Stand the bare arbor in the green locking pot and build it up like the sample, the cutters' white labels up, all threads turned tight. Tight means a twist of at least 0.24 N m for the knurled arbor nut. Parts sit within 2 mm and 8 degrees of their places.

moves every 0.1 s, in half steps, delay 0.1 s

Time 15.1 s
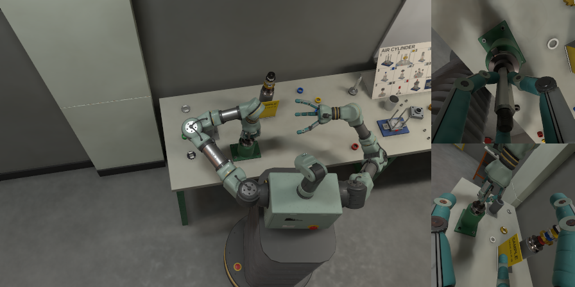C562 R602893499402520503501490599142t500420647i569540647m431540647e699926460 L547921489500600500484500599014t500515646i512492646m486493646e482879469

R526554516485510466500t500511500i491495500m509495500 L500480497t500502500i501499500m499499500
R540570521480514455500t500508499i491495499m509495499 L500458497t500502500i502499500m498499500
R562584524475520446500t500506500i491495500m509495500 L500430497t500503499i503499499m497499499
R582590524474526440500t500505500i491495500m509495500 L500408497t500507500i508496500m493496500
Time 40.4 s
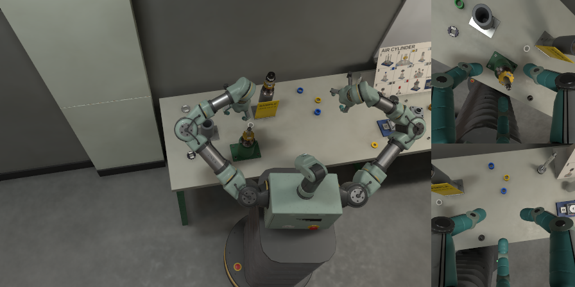C562 R647871509500587549589522461059t500463646i532519646m467519646e706851459 L523878501493596529518473594069t500542646i537479646m463479646e473843447

L420454533546468501500
L440462524536480501500
L459470518523488501500
L477480509511494502500
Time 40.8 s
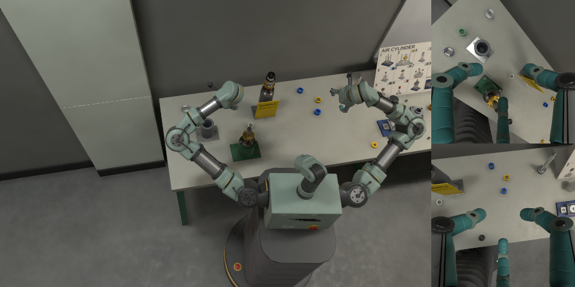C562 R647871509500587549589522461059t500463646i532519646m467519646e706851459 L512872506489588546507455589069t500542646i537479646m463479646e467846439

hold
hold
hold
hold
hold
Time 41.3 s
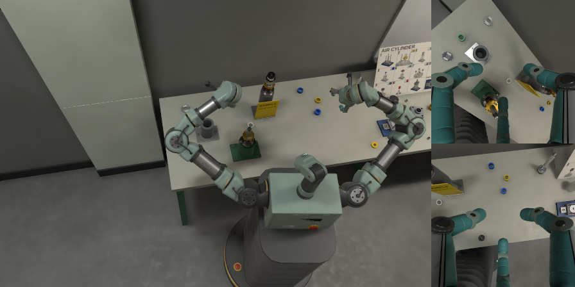C562 R647871509500587549589522461059t500463646i532519646m467519646e706851459 L511871506487587547506453588069t500542646i537479646m463479646e467845439

B500500502
B500499509
B500498520
B499497531
B499496541
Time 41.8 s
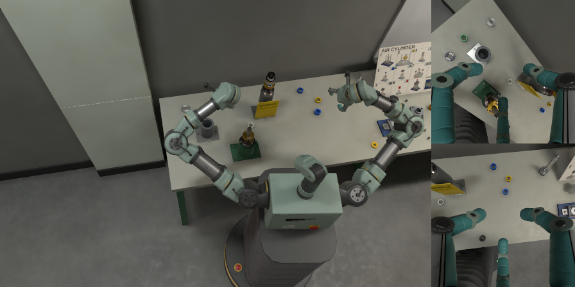C562 R643871511498587549591522464059t500463646i532519646m467519646e703851465 L507871503485587546503453588069t500542646i537479646m463479646e465845432

L499496496502500499500 B499495550
L500496497 B499495558
B499494565
B499493571
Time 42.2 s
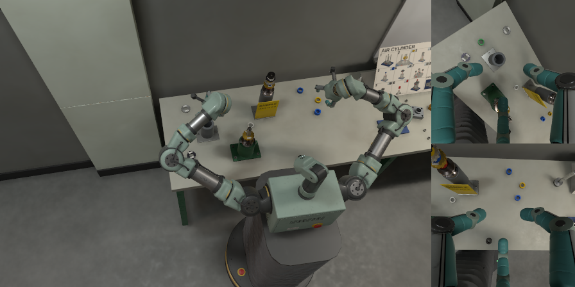C562 R626871517490587548595522479059t500463646i532519646m467519646e691851482 L492871488479587544489453588069t500542646i537479646m463479646e461846409

B499492576
B499492580
B499492581
B499493581
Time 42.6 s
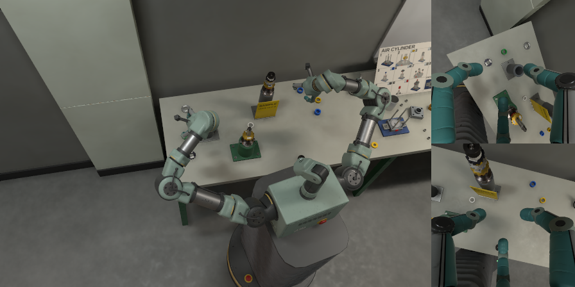C562 R599871521480587544598522501059t500463646i532519646m467519646e670851502 L475871462469587538469453583069t500542646i537479646m463479646e463846378

B499493580
B499493578
B499493573
B499493568
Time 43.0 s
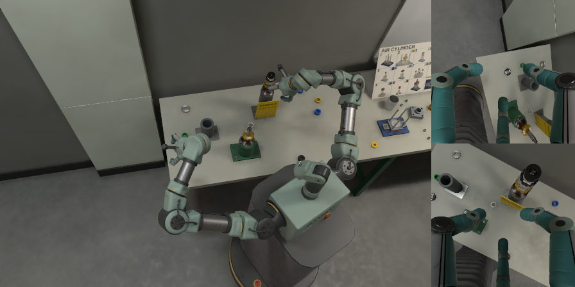C562 R570871518470587539595522524059t500463646i532519646m467519646e645851516 L464871432461587530451453573069t500542646i537479646m463479646e472846348

B499494561
B499495553
B499496544
L502498499 B500497535
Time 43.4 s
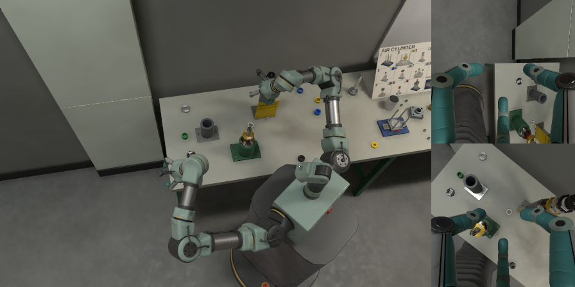C562 R551871512464587533589522540059t500463646i532519646m467519646e626851522 L461871409457587523439453564069t500542646i537479646m463479646e482846329

B500498525
B500498514
hold
hold
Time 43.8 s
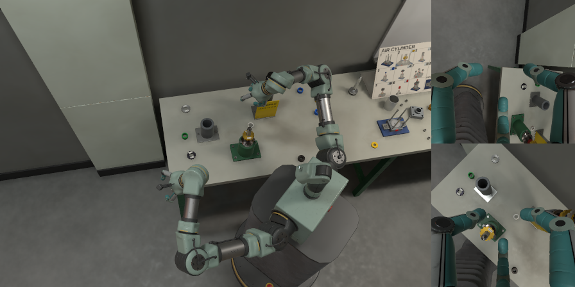C562 R544871509462587530586522545059t500463646i532519646m467519646e619851524 L461871400455587520435453560069t500542646i537479646m463479646e486846324

hold
hold
hold
R514508509498504501500t500504500i496498500m504498500
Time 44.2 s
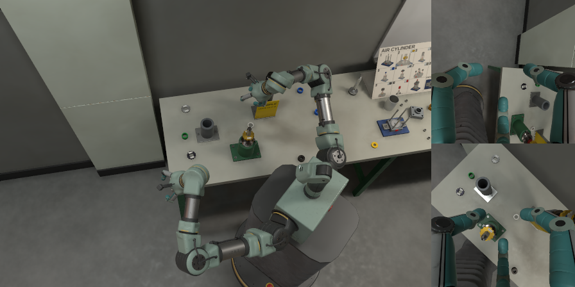C562 R544871509462587530586522545059t500463646i532519646m467519646e620851524 L461871401455587520435453560069t500542646i537479646m463479646e486846324

R530520520496508501500
R555538534493516500500t500500501i499500500m501499500
R574548540491524501500t500504499i494497498m506496498
R595558545492534503500t500502500i499499500m501499500
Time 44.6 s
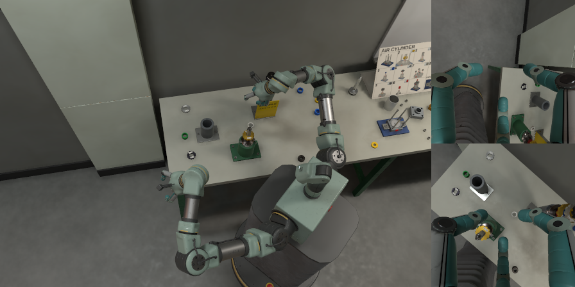C562 R552877514464588531590524536051t500466646i529517646m471516646e628856526 L461871401455587520435453560069t500542646i537479646m463479646e486846324

R606562547495542504500t500506499i494496499m506496499
R613564546497550502500t500499501i502501501m499501501
R615564545500554503500i502501501
R613564546499556506500m497502501
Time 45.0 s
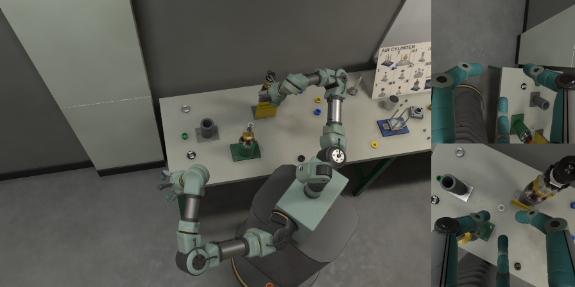C562 R572889523472588538596527507047t500468647i527516646m473515646e647865527 L461871401455587520435453560069t500542646i537479646m463479646e486846324

R613564549497558510500
R611564553494562512500
R608562557494564512500
R605564562495564514500
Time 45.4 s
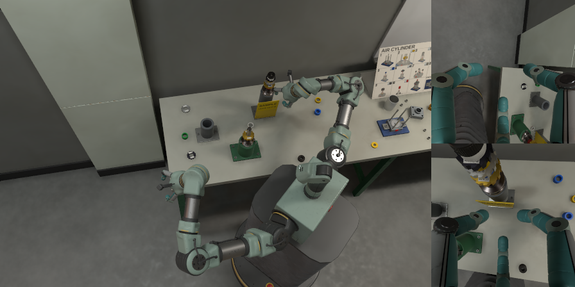C562 R593901534482588544589533470049t500467647i528516647m472516647e667875523 L461871401455587520435453560069t500542646i537479646m463479646e486846324

R601564567496564515500
R595566572499562518500
R589566578500562520500
R581570584500560520500
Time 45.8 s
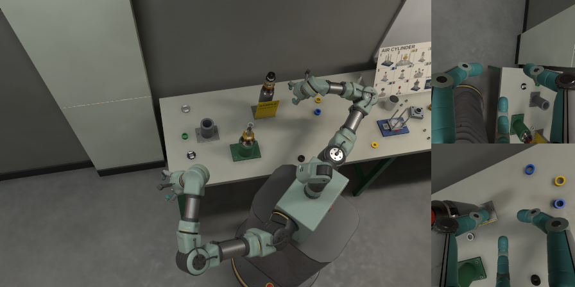C562 R611914547491587548566541437049t500467647i528516647m472516647e684882514 L461871401455587520435453560069t500542646i537479646m463479646e486846324

R574570592497558520500
R564570597485556521500
R554570602473552520500
R538566596459544515500
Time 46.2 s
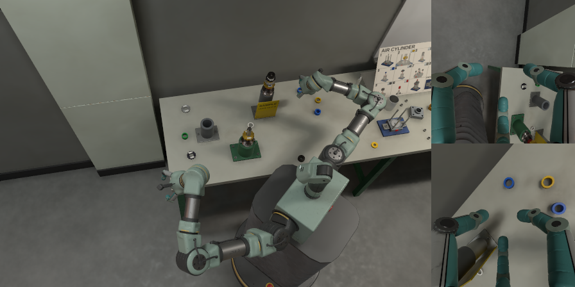C562 R624928565497591542533540415049t500467647i528516647m472516647e689883510 L461871401455587520435453560069t500542646i537479646m463479646e486846324

R526560587453536510500
R517556577453530507500
R512558568458528503500
R506560560463526500500
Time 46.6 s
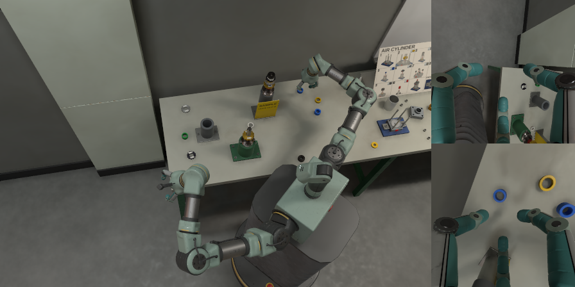C562 R628940580498599513511513401049t500467647i528516647m472516647e676884519 L461871401455587520435453560069t500542646i537479646m463479646e486846324

R505554544474520499500
R502546526486514498500
R503528510496508498500
R501510502499504498500
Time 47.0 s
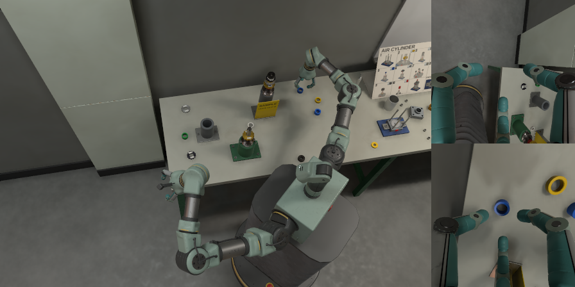C562 R629950586500600500501500400049t500467647i528516647m472516647e664887525 L461871401455587520435453560069t500542646i537479646m463479646e486846324

hold
R500496497
hold
hold
hold
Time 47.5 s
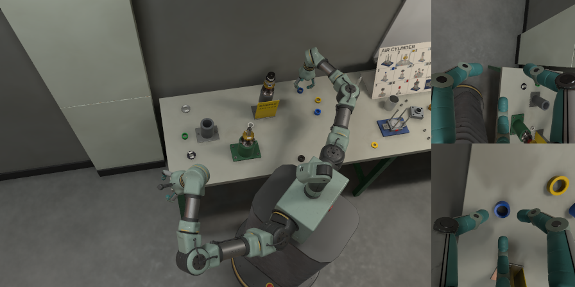C562 R629950587500600500500500400049t500467647i528516647m472516647e663887525 L461871401455587520435453560069t500542646i537479646m463479646e486846324

hold
R498496497
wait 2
R500496497
hold
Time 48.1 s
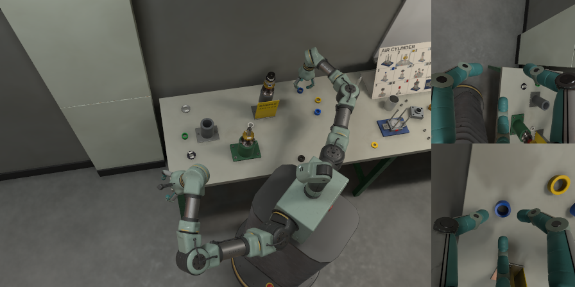C562 R628950586500600500500500400049t500467647i528516647m472516647e663887525 L461871401455587520435453560069t500542646i537479646m463479646e486846324

hold
R502514496
R502532496
R503550498
R502554499
R500548497e488512504
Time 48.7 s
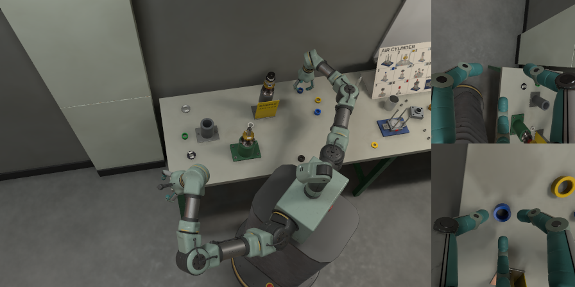C562 R629957587500600500500500400049t500467647i528516647m472516647e662890525 L461870401455587520435453560069t500542646i537479646m463479646e486846324

R498536497
R499518498
hold
hold
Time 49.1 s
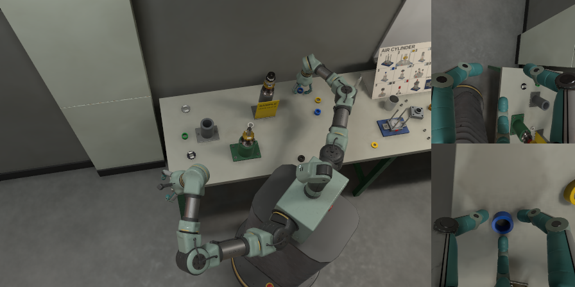C562 R629964587500600500500500400049t500467647i528516647m472516647e661891525 L461871401455587520435453560069t500542646i537479646m463479646e486846324

hold
Rt500505500i496498500m504498500
Rt500506500
Rt500506500i496498500m504498500
Rt500506500i496498500m504497500
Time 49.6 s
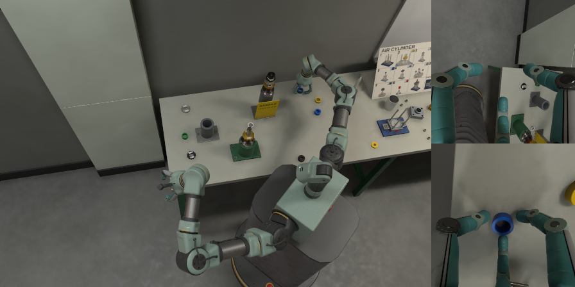C562 R629964587500600500500500400042t500472647i525515647m475515647e661891525 L461870401455587520435453560069t500542646i537479646m463479646e486846324

Rt500506500i496498500m504497500
Rt500506500i496497500m504497500
Rt500506500i496497500m505498500
Rt500501500i498499500m502499500
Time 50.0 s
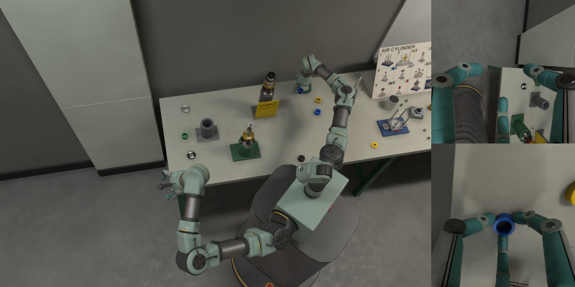C562 R629964587500600500500500400031t500478647i521512647m479512647e661891525 L461871401455587520435453560069t500542646i537479646m463479646e486846324

Rt500506497i493496497m507496497
Rt500512494i485492492m514491492
Rt500516492i480489489m519488489
Ri481489490
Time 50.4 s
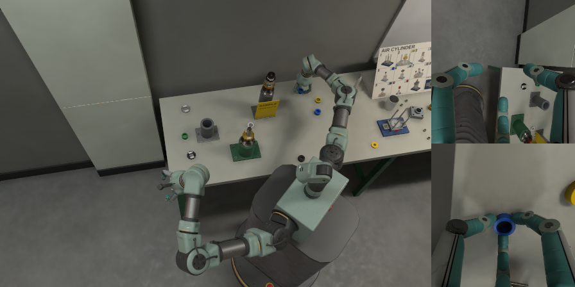C562 R629964587500600500500500400028t500480646i520512646m480511646e661891525 L461871401455587520435453560069t500542646i537479646m463479646e486846324

Rm518489490
hold
hold
R501476494
R500454490503498500500
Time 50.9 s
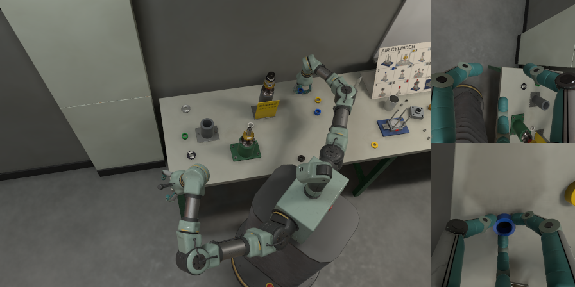C562 R629963586500600500500500400027t500481646i520512646m480511646e662891525 L461871401455587520435453560069t500542646i537479646m463479646e486846324

R497436472513494501500
R492430451523492501500
R490430435530490500500
R487434428537488500500
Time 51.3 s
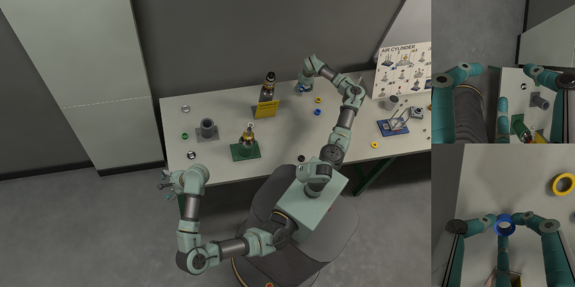C562 R628951580500599512504512401027t500481646i520512646m480511646e674886520 L461870401455587520435453560069t500542646i537479646m463479646e486846324

R482440424544488500500
R478442415546486499500
R467434400544482500500
R457428387537476500500
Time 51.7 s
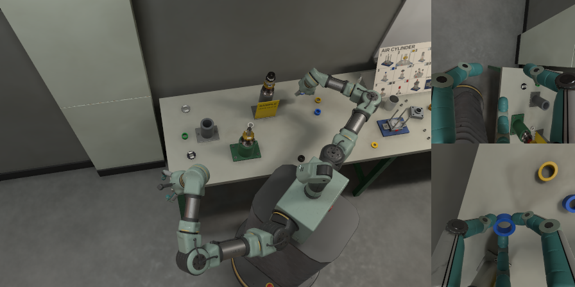C562 R624940566498592540513540409027t500481646i520512646m481511646e688884511 L461870401455587520435453560069t500542646i537479646m463479646e486846324

R449426379522474499500
R444426380508472497500
R438428384498472494500
R433432388494470495500
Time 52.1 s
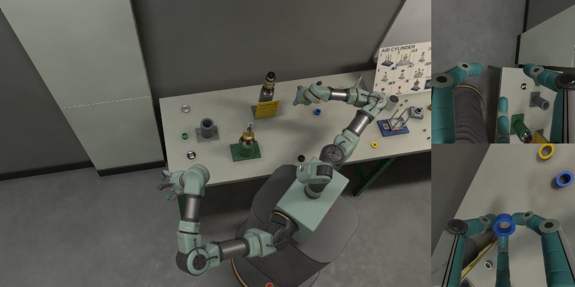C562 R613926544492587549528549418027t500481646i520512646m481511646e688882511 L461871401455587520435453560069t500542646i537479646m463479646e486846324

R425434391486470495500
R421434392481468494500
R415434396474468492500
R410436400473468490500e366464561
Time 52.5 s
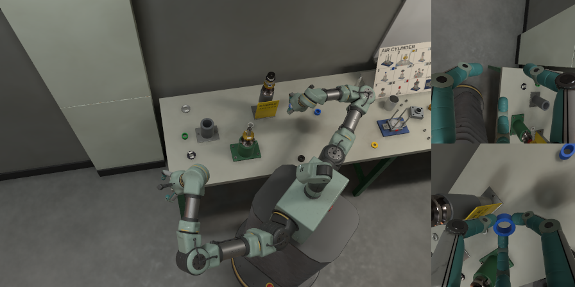C562 R597913522486592536548538421027t500481646i520512646m481511646e672881521 L461871401455587520435453560069t500542646i537479646m463479646e486846324

R402438403475468493500e356458551
R397440407479468495500
R394444412482470496500
R390446417481472491500
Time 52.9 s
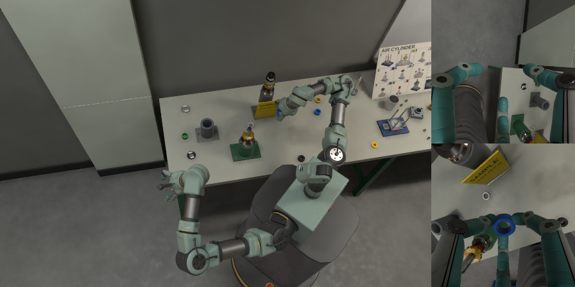C562 R580904507484596522562528426027t500481646i520512646m481511646e645873529 L461871401455587520435453560069t500542646i537479646m463479646e486846324

R385450423478474487500
R382456430476478480500
R383464442476482478500
R396476452480486480500
